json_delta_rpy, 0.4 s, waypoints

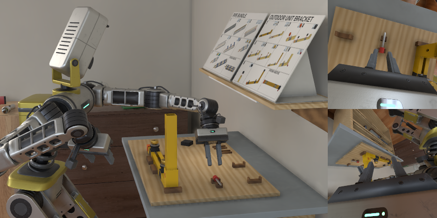R 264 -388 989, 13 71 -70, -98 18 0, 51. L 597 -83 887, 14 -49 -86, -96 -27 0, 26. Base. Camera 603 -1710 1431, -11 97 -21, 99 11 -1

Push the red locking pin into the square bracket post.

{"right": {"position": {"x": -0.3, "y": 0.3, "z": -0.1}, "rotation": {"roll": -0.1, "pitch": 0.2, "yaw": 0.1}}, "left": {"position": {"x": 1.6, "y": -7.6, "z": -23.3}, "rotation": {"roll": 0.0, "pitch": -0.1, "yaw": 0.0}}, "base": {"forward": 0.1, "left": 0.0, "turn_left": 0.0}}
